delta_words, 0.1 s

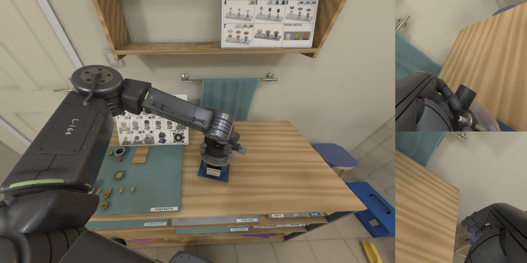R 477 230 146, 0 100 0, 31 0 95, 81, tips 13 -10 103, 18 89 104, 3 90 105, -11 90 102, -24 88 86. L 127 402 337, 0 100 0, -64 0 -77, 14, tips 14 -20 91, 14 -58 91, 5 -36 62, -9 -34 55, -18 -34 49. Base. Head 18 42. Camera 612, 0 67 74, 100 0 0

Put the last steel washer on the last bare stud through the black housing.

R right 0 tipaway 0 L up 25 open 1t500500500i500500500m500500500r500500500l501500500 B500500500
